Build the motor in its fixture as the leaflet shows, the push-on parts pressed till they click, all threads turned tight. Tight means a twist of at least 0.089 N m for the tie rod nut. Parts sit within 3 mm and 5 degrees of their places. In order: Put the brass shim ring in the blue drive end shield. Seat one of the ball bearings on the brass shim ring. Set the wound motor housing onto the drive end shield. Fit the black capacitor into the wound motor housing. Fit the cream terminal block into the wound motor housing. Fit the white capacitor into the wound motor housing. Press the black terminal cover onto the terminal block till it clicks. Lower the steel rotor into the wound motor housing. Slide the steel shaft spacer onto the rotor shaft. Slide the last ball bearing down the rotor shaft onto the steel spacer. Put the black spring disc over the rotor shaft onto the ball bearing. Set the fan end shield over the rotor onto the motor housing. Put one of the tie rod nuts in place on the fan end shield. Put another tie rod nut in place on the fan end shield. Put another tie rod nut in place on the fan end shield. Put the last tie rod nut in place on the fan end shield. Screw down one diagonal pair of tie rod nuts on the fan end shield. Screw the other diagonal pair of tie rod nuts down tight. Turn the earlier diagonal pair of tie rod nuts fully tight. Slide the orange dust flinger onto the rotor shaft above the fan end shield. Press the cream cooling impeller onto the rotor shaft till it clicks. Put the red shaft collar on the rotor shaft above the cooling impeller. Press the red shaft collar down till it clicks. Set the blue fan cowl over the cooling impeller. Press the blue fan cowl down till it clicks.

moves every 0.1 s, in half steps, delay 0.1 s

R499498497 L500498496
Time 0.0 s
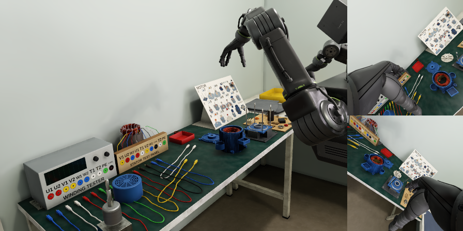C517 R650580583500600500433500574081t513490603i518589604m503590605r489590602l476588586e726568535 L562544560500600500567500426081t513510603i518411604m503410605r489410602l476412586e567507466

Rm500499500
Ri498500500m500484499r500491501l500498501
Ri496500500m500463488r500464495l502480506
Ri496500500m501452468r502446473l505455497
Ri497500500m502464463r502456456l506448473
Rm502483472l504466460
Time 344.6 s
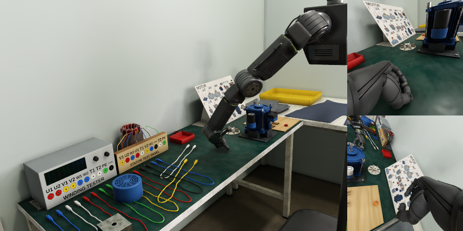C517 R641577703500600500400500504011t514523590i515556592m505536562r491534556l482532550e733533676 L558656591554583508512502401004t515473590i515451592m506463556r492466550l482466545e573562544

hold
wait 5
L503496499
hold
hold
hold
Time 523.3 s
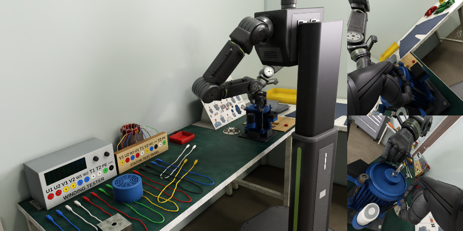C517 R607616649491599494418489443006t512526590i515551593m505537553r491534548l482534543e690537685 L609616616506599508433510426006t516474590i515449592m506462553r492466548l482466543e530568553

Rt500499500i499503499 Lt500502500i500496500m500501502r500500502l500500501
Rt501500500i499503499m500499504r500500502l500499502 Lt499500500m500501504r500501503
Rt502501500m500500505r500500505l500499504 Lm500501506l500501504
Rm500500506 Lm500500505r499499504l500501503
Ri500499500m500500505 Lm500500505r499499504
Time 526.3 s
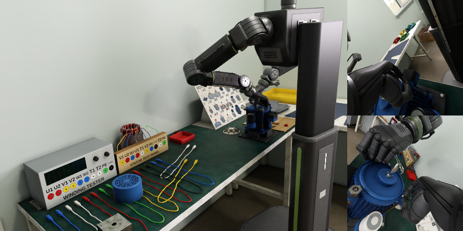C517 R608616649490599496405489469002t511529590i516551592m506537553r492535548l482534543e699545678 L609616616510600502402510483003t516471591i515449592m506462553r492466548l482466544e520552581

R501498498500492500500t500497500i500503500 L501498498501496498500t500502500
R500498496500466500500t501494500i499505500m500500503r500500502l500500501 L499498497501484498500t500505500i500496500m500501503r500500501l500500501
R500500496500436500500t502495500i499503499m500500505r500499503l500499502e432444553 L499500497500470500500t499503500i500498500m500500505r500499504l501502502
R496498498500428500500t503497500i499500499m500499506l500499505 L497500496500466500500l500501504
R497496501502450501500t502500500m500500505r500499505 Lm499500505r500500503
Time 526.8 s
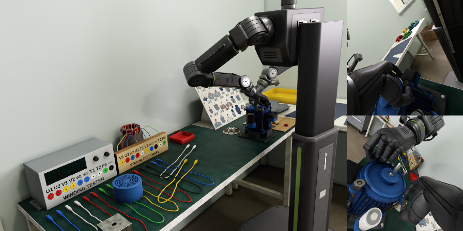C517 R608617649491599495412490454010t512524590i515557592m506537556r492534549l482534544e694541682 L610616616510599503404510475010t516476591i515445592m506463556r492466549l482466544e520554577

R498496499m500500504 Lt499500500m499501504l500500503
R501498498500492500500i500499500l501499502 Lm500501504r500500502
Rr500500502l500500501 Lm500500502r500500502
Rt501500500m500500501l500500501 Ll500500502
Rl500500501 Lr500500502
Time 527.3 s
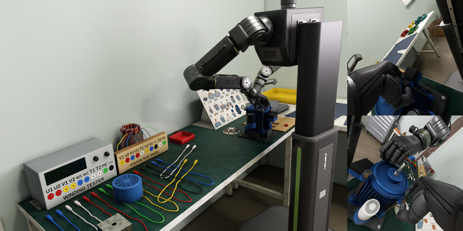C517 R607616650492599493424490436010t514524590i515555591m506537562r492533554l482533549e688537686 L609616616510599504407510465009t515477591i515445592m505464562r492466553l482467549e520557572

Rt501501500i500498500 Lt500498500i500503500
R500500496t500504500i500495500 Lt500495500i501505500
R500500496500502500500 Li501505500
Rt500504500i501495500 L503500499500502500500i501505500
Ri500500499 Li500500499
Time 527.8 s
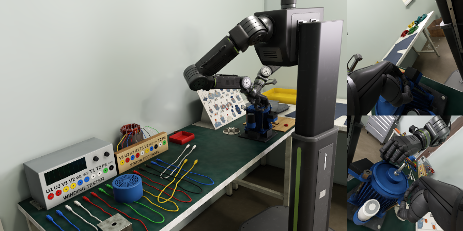C517 R607617649492599493424490436005t515527590i515552592m506536562r492533555l482533550e687537686 L609616616510599504407511465004t515473591i515448592m505463562r492466555l482467550e520557572

R499500497500502500500t500498500i500499500 L501500498t500499498i500505497
Rt501508495i502489494m500500499r500501499l500500499 L501498498500502500500t502486491i503516489m500500498r500500498l501500498
R501500498500502500500t503520486i505478485m500500497r500500498l501501498 Lt504476482i506525480m500500497
R501498498500506500500t505529477i507473475r500500497 L501498498500506500500t505472478i507527476r500500498
R502498496500530500500m500500497l501500498e531520482 L502498496500532500500m500500497r500500498l501500498
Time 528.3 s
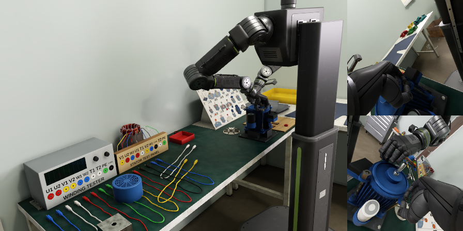C517 R607617649492599493423490437003t515528590i515549591m506536561r492534554l482533549e687537686 L609616616510599503406510467002t515472590i515451591m505463560r492466554l482467549e521556573

R503498495500560500500t505530476i507472474m500500497r500500498l500500498e568554451 L502498496500562500500t505471476i508528474r500500498
R503500495500586500500r500500498l500500498 L504500497500588500500i508529473m500500497r500500498l500500498
R504500497500608500500m500500497r500500498l500500498 L504500495500608500500r500500498l500500498e531446629
R503500499501612503500t508529475i507471473r500500498 L504498495500608500500
R501500503503584504500i507471472m500500497r500500498l500500498 L505498494501578498500m500500498r500500498l500500498
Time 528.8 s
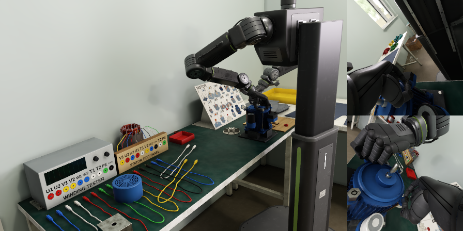C517 R608617649492600496404491474002t510529590i516551592m506537557r492533551l482533546e700548676 L609616617510600499401510510001t517470590i515450592m505463556r492466551l482467546e521547591

R500500504 L504498493499542497500
hold
Rt514528475m500501499r499501499l500501499 Lt501472475i508530471m500499498r500499498l500499499
hold
Rt513527478i505471473m500501499 Lt501474478i507528474
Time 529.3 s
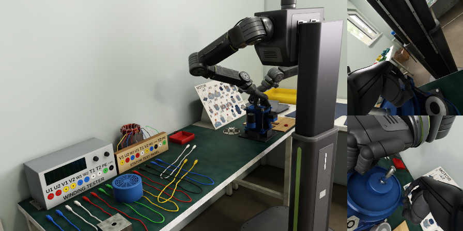C517 R608617649490599501401490509002t507530590i516551592m506537554r492534549l482534544e706556665 L610616617510599496410510542001t518470591i515449592m505463554r492466548l482467544e526545600

Rt507514492i501484491 Lt499486492i503516491m500500501r500500501
Rt499500500i499500500m500499501r501499501l500499500 L500500491500500500500t500501500i500500501m500501501r500501501l500501501
R500500504500500500500t499499500i499501500m500499501 Li500499500
Rt499498500i499503500 L499500493500498500500t500501499i499497499
Rt500497500i500503500 Lt501502499i500497499
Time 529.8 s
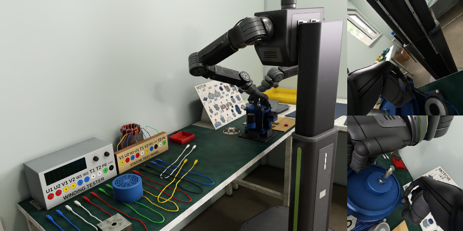C517 R608617649489599501401489509003t507529590i516552592m506537554r492533549l482533544e706556665 L610616616509599496410510542003t518472591i515448593m505463554r492466549l482467545e526545600

R500500500500498500500t500495500i500504500 L501500498500496500500t501504499i500496499
R501498498500484500500t504495500i499504499m500500504r500500502l501499502 L501500498502470501500t499505500i500496499m500500504r500500502l500500501
R499498497500466500500t505496500i498501499m500500505r499501504l501500504 L498500499502432501500t497503500i500499499m500500505r500499504
R497498496500450500500t506498500m500499506l500500503 L496500498502400501500m500500505l500499503
R497498496500442500500t504500500m500500505r499500502l500500503 L498498495501386498500t497500500i500501500m500500505r500500503l500500503
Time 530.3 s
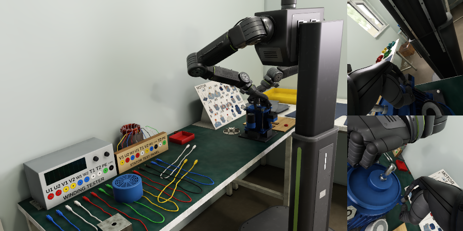C517 R608617650490599499401490497010t511524590i515556592m506537558r492534552l482533546e705554668 L610616616509600498403509520010t517476590i515444591m505463558r492466551l482467545e523546596

R497498496500440500500i500499500r500500502 L501496494502382496500r500501503
R499498497500440500500 L500496496502378496500l501501503
R498498499500440500500t501500500r500500502l500500502 L495498497503376499500
R500498500500440500500 L492500498502376501500
R499498502500454500500t501500500 L492500498502402501500
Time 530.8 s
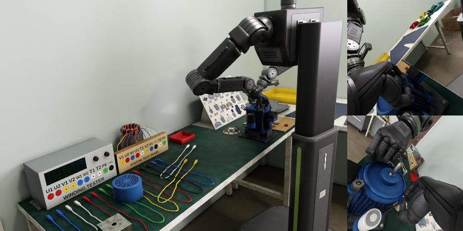C517 R607617649491599495411490455010t514524590i515555591m506537562r492534555l482533549e696544680 L610616616509599506421510440010t515476590i515445591m505464562r492467555l482468550e523561566

L492500498502440501500
hold
hold
R499498497500498500500 L501500498
hold
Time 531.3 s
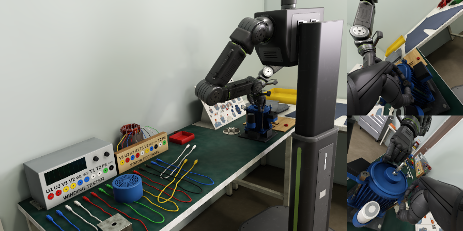C517 R607617650492599494419490442010t515524590i515555591m506537562r492534555l482533550e690538685 L609616616506599508446510416010t515476590i515445591m505464562r492467555l482468550e532570549

hold
hold
R501500498t500504500i500496500 Lt500496500i500504500
R503500499500502500500t500505500i500495500 L501502498502502501500t500495500i500505500
hold
R502500496500502500500i501495500 L501500498500502500500i501505500
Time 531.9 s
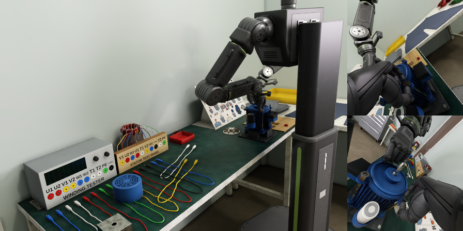C517 R607617650492599494420489441006t515526590i515552592m506537562r492534555l482533550e690538685 L609616616506599509446510417006t515474590i515447592m505464562r492467555l482468550e533570549

R502500496500502500500t500498500i500499500 L501500498500502500500t500503500i501505500
R501500498500502500500t501509494i502488493m500500499r500500499l500500499 Lt500498498i501505497
R501500498500502500500t503522485i505479483m500500497r500500498l501500498 L501500498500502500500t502484490i503516488m500500498r499499498l500499499
R501498498500508500500t505528477i508474474 L499500497500508500500t504473481i506524478m500500497r500500497l500500498
R502498496500534500500t505528478m500500497r500500498l501501498e536528473 L501498498500534500500t505471478i507525475
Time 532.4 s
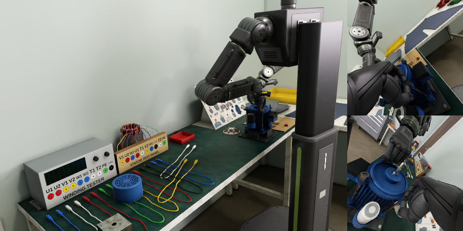C517 R607617649491599494419489443003t515528590i515550591m506537561r492534554l482533549e690539685 L609616616506599509445510417003t515473589i516451591m505464562r492466555l482468550e532570550

R503498495500562500500t505529477i508472474m500500497r500500498l501500498 L504498497500564500500t505470477i507527474m500500497r500500498l501500498
R503500495500588500500r500500498 L505498498500590500500m500500497r500500498l501500498
R504500497500610500500t507528476i508471473m500500497r500500498l500500498 L507498499500610500500r500500498
R504500502501610503500r500500498l500500498 L507498499500606500500i508528473m500500497r500500498l500500498
R503500504501580503500 L503500499500574500500
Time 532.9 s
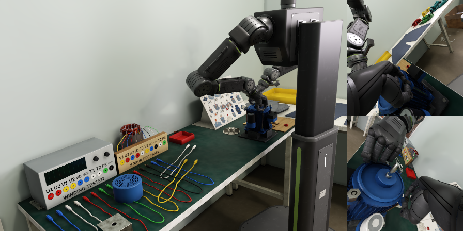C517 R608617649491600498402491482002t510529590i515551592m506537556r492533551l483533546e702550673 L609616616508600505413510451002t517471590i515450592m505463557r492467551l483467547e522560566

Rt512529475m500500498r500500498l500501498 Lt502471475i508529471m500500498r500500498l500500498
hold
R501500507502506501500 Lt501473475m500499498r499499498l500499498
Ri507471472m500501499r500501499l500501499
hold
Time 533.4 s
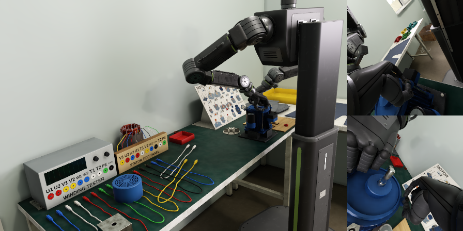C517 R608617649490599501402490516002t507530590i516551592m506537554r492533549l482534544e706558663 L609616616510599503402510480001t518469590i515448592m505463554r492467549l482467544e519550582

Rt513526479i506473476 Lt501476480i507528476
R503498508t506512493i501486492 Lt499488493i503515492
Rt500499500i500500501m500499501r500499501l500499500 Lt500501500i500500501
R502496505500500500500i499502500 L504500495500500500500t500501500i500499500
Rt498498500i498503500 L504500495500498500500t500502500i500497500
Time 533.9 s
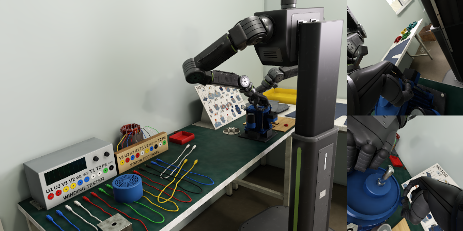C517 R608616649490599502402490517002t509529590i519550592m506537553r492534548l482534543e706558663 L609616616510599503402510480002t519470591i515449593m505462553r491466548l482466543e519550582

R503496499500498500500t499497500i499503499 Lt500502499i500497499
R502496496500496500500t500494500i499505499l500500501 L504500497500496500500t500505499i499495499m500500501r500500501l500500501
R500498496500468500500t503495500i498504499m500500504r500500502l501499502 L502500496500476500500t498505500i500498500m500501504
R498500495500432500500t505497501i498501500m500500505r500501504l501499504 L501500498500450500500t497504500i500500499m500502506r500501505l500501504
R497500496500404500500t506499501i499499500m500500505 L499500497500428500500t497501501m500501506r500500504
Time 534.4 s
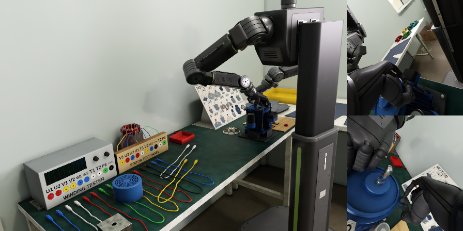C517 R608616649490599501401490511010t508524590i516556592m506536555r492533549l482533544e706557665 L610616616510599503403510476010t518475590i514443592m505463554r491466548l482466544e519552580

R498498499499396502500t504500500m499500505r500500503 L496500498500420500500m500500505r500500503
R497494505499418502500l500500501 L495500497502434501500t499499500m500499504r500500502
R498494508t501501500i500499500r500500502l500500501 L495500497502460501500t499499500l500500501
Rm500500501l500500501 Lr500500502
Rl500500502 Lr500500502l501500501
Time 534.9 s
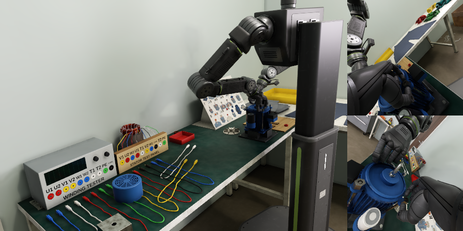C517 R607616649491599495412490453010t514523590i515555592m505536562r492534554l482533548e695542682 L609616616508600506424510436010t515476591i515445591m505463562r492467553l482467548e525564559

R501500498500498500500 Ll501500501
R501500498r500500501 Ll501500501
Rl500500501 Ll500500501
Ll500500501
Lt500497500i500504501
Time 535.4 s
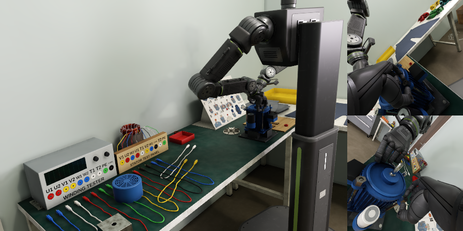C517 R607616650491599495413489451009t514524591i515555592m505536562r492534556l482532550e694541682 L609616616508599507425510434009t515476591i515445591m505463562r492467555l482467549e526565558

Lt500496500
Li501505500
L501500498500502500500t500497500i501506500
Li501506500
Lt501494496i502508495m500500499
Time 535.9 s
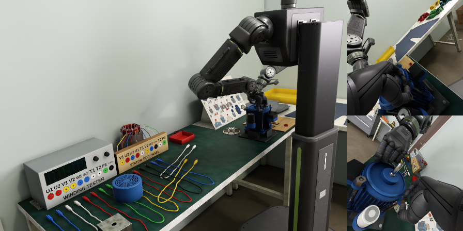C517 R607616650491599495413489451009t514524591i515555592m505536562r492534556l482532550e694541682 L609616616508599507425510435003t515472591i515450593m505463562r492467555l482467550e526564558

L501500498500502500500t502482487i504519485m500500497r500500498l500500498
Lt505473477i507525474l501500498
L501498498501516498500t505472476i506526474m500500497r500500497
L504498497501554498500t505470475i507528473m500500497l501500498
L505498498500594500500r500500498
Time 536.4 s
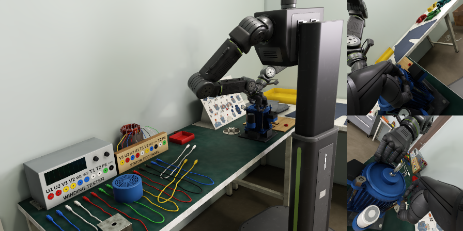C517 R607616649491599495413490451009t514524591i515555592m505536562r492534556l482532550e694541682 L609616616508599506421510439002t515471590i515450592m505463559r492467553l483467548e525564560

L507498499500620500500i508529472m500500497r500500498l500500498
L506498501500616500500r500500498l500500498
L504498500500580500500
Li509530470m500500498r500500498l500499498
hold
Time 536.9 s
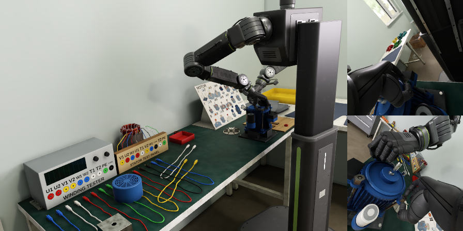C517 R607616650491599495413489451009t514524591i515555592m505536562r492534556l482532550e694541682 L609616617511599500401511505001t518470590i515449593m505463555r492467550l482467545e520544592

hold
Lt501473476m500499498r500499499l500499499
Rt500499500i499501500 Lt502475480i508529474m500499499
Lt500487492i504516491
Ri500501500 Lt500501500i500500501m500501501r500501501l500501501
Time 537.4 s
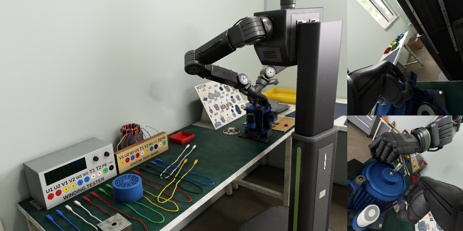C517 R607616650491599495413489451009t514524591i514555592m505536562r492534556l482532550e694541682 L609616617511599499401511508001t518469590i515449593m505462553r492466548l482466543e521542595

Li500498500
Lt500501499i500497499
Lt501502499i500497499
Lt501503499i499496499
Lt499506500i499495500m500500504r500500503l500500501
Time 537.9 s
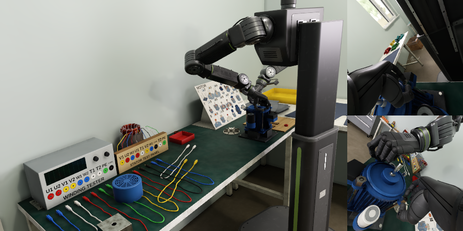C517 R607616649491599495413489451010t514523591i515556592m505536562r492534556l482532550e694541682 L610616616511599499401511508005t518473590i515446592m505463554r492467549l482467544e521542595

Lt497506500i500497499m500500505
Lt497503500i500500499m500501506l500500503
Lt498500500m500500505r500500502
Li500501500l500500503
Lr500499503l501500503
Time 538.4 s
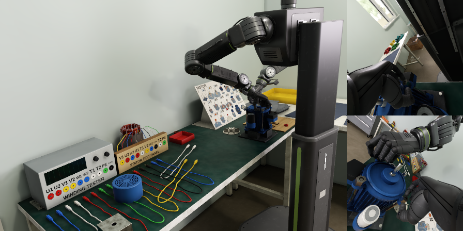C517 R607616650491599495413489451010t514523591i515556592m505536562r492534556l482532550e694541682 L610616616511599499401511508011t515478590i514444591m505464560r492467552l482467547e521542595

R502488496 L499484497
R504472495500498500500 L496464498t499500500m500500501
R511464496500490500500 L490458497502484501500
R515464496500478500500 L486466497500462500500
R519474494500466500500 L480478499500442500500
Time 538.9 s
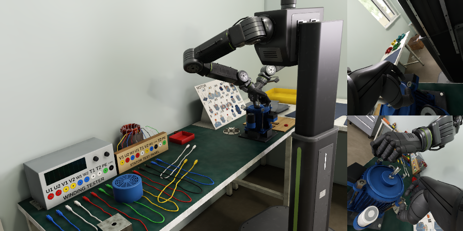C517 R608613650491599495414489450010t514523591i515556592m505536562r492534556l482532550e695539683 L609612616511599500401511506011t514477590i514444592m505464562r492466555l482467550e519540594

R521480493500456500500 L475486501500432500500
R527488491500450500500 L472490502500428500500
R529490490500446500500 L471494504500426500500
R530494488500446500500 L472496507502426501500
R529496485500446500500 L473498509502426501500
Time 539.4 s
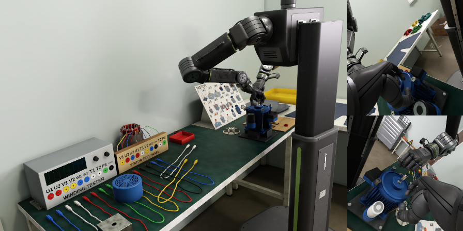C517 R613609648493599492433490426010t514523591i515556592m505536562r492534556l482532550e694534685 L604608617510599504409510461011t514477590i514444592m505464562r492466555l482467550e515548574

R528498483500446500500 L474498512502426501500
R528498480500446500500 L475500515502426501500
R527498477500446500500 L476500517502426501500
R525500477500446500500e466502510 L478500518502426501500
R524500474500446500500e461502512 L481500520502426501500
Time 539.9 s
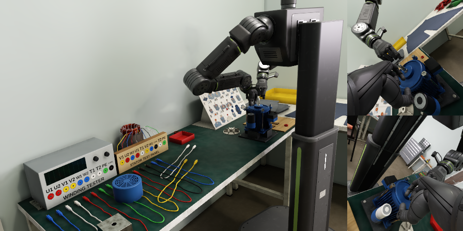C517 R620608645496599490471489405010t514523591i515556592m505536562r492534556l482532550e691535686 L598608621505600508446510417011t514477590i514444592m505464562r492466555l482467550e521559556

R520500472501446498500 L483500521502426501500
R517500470501446498500 L485502522502426501500e560554487
R513502469501446498500 L487502522502428501500
R510504469500448500500 L489504523502428501500
R509506469500448500500 L492506525502428501500e608568479
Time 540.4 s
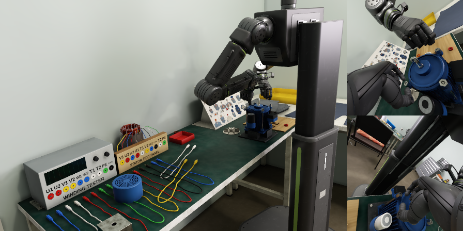C517 R624609639501599490510490401010t514523591i515556592m505536562r492534556l482532550e682536688 L593608626500599511496511401011t514477590i514444592m505464562r492466555l482467550e532570550

R505506467500448500500 L494506526501428498500e667580446
R503508466500448500500e428508502 L492508525500428500500e716574427
R502506472500460500500e438502503 L491510513497442501500e687548440
R502504483500476500500 L492510503e616522468
hold
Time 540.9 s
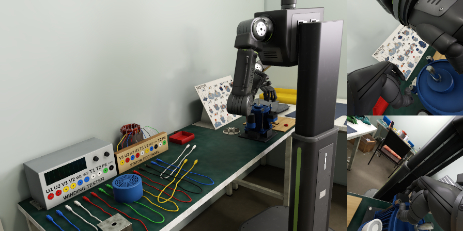C517 R625610633504599490544490411010t514523591i515556592m505536562r492534556l482532550e669538689 L591609631496599510543511410011t514477590i514444592m505464562r492466555l482467550e564584541

hold
hold
R501498498
hold
hold
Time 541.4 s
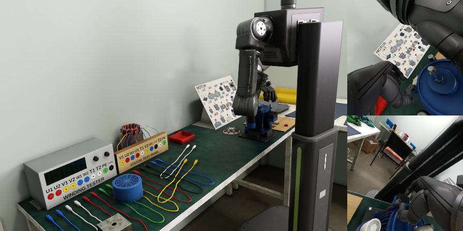C517 R625610633504599490546489412010t514523591i515556592m505536562r492534556l482532550e667538689 L591610631495599509545510411011t514477590i514444592m505464562r492466555l482467550e570585540

hold
hold
R501512498501496498500t501501500i500499500 L501502498500516500500i500501500e499496488
R504522497501492498500 L501504498500532500500t501495499i501505498m500500499r500500499l500500499e496492476
R504530495501492498500 L499504497500544500500t500499500i500501500m499500500r499500500l500501500e484490474
R504528497 L499504497502548501500t501494498i501505498m500500499r500500499l500500499
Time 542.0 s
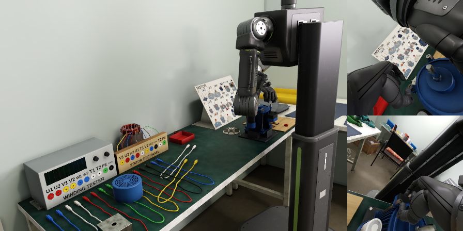C517 R625612633505599490547489413010t514524591i515555592m505536562r492534556l482532550e666538688 L591611631496599509538510408009t514477590i515445591m505464562r492466555l482467550e570584538

R503520499 L498504499500548500500t500501501i500498501m500500501r500500501l500500501
R501510498 L500504500500548500500
L499504502501550498500
L500504500501550498500
L498506499501550498500
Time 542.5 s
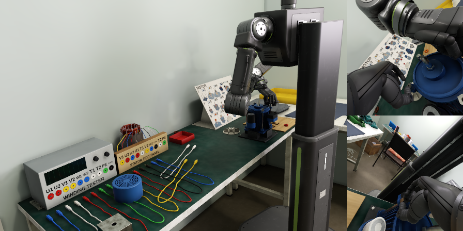C517 R625616632506599491549489414009t515524591i515555592m505536562r492534556l482532550e665541687 L591612631499599510504510401008t515475591i515445591m505464563r492466556l482467550e558581537

L501506498500550500500
L500504500500550500500
L500506500500546500500
L500512500501534498500
L501520498499520497500
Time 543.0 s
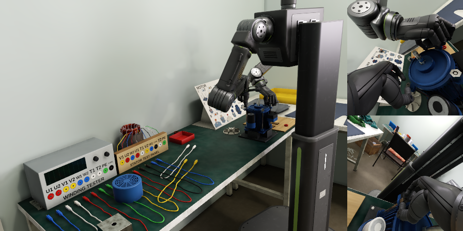C517 R625616632506599491549489414009t515524591i515555592m505536562r492534556l482532550e665541687 L591613632503599510468511406009t515476591i515445592m505464563r492466556l482467550e543576542

L501518498
L501510498500504500500
hold
hold
hold
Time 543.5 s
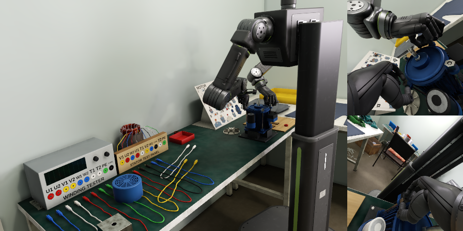C517 R625616632506599491549489414009t515524591i515555592m505536562r492534556l482532550e665541687 L591616632504599510460511409009t515476591i515445592m505464563r492466556l482467550e540574543

hold
Rt500502500i500497500 Lt500497500i500503500
Rt500504500i501495500 L503500499t500495500i500505500
R501500498500502500500i501495500 L503500499500502500500
Rt500501500i501494500 Li501505500
Rt500497500i500495500 L503498499500502500500t500503499i500501499
R502500496500502500500t500498499i500499499 L503498499500502500500t501490493i502512493m500500498r500500498l500500499
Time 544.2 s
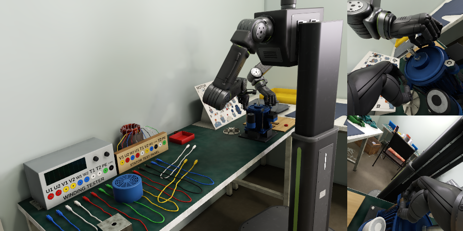C517 R625616632506599491548489413004t515527591i516550592m505536562r492534556l482532550e665541687 L591616632504599510459511409003t515472591i515449592m505464563r492466556l482467550e540574543

Rt501512493i502488492m500500499r500500499l500500499 Lt503478484i505521483m500500497l500500498
R500500500500510500500t503525484i505479482m500500497r500500497l501500498 L501500498500510500500t505471478i507526476r500500497
R502498501500546500500t505530477i507475475 L503500499500546500500m500500497l501500498
R502498501502586501500m500500497l501500498e595492497 L504500502500586500500t505471476i507527474m500500497r500500498l501500498
R501498503502616501500t506531475i507473473m500500497r500500498l501500498 L504500502500616500500t506473479i507526477r500500498
